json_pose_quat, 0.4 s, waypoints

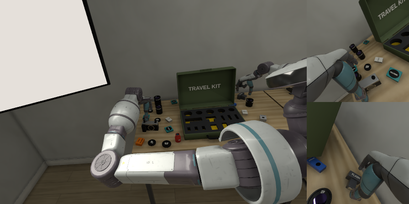R 912 -353 871, 1 2 -100, 88 48 1, 54, tips 21 7 153, 21 108 155, 8 54 93. L 758 460 941, 0 -2 -100, -95 32 -1, 110, tips 22 7 154, 30 -123 155, 6 -123 154. Base. Camera -223 477 1601, 86 -6 -51, -15 -98 -14
{"right": {"position": [0.912, -0.353, 0.871], "rotation": [0.001, -0.512, -0.859, -0.009], "gripper": 0.054, "thumb": [0.021, 0.007, 0.153], "index": [0.021, 0.108, 0.155], "middle": [0.008, 0.054, 0.093]}, "left": {"position": [0.758, 0.460, 0.941], "rotation": [0.007, 0.583, -0.813, 0.009], "gripper": 0.110, "thumb": [0.022, 0.007, 0.154], "index": [0.030, -0.123, 0.155], "middle": [0.006, -0.123, 0.154]}, "base": [0.000, 0.000, 0.000]}

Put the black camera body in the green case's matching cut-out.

{"right": {"position": [0.913, -0.353, 0.870], "rotation": [0.001, -0.512, -0.859, -0.008], "index": [0.021, 0.109, 0.154], "middle": [0.008, 0.055, 0.092]}, "left": {"position": [0.753, 0.467, 0.908], "rotation": [-0.001, 0.580, -0.814, 0.001], "index": [0.030, -0.123, 0.154], "middle": [0.006, -0.124, 0.154]}}
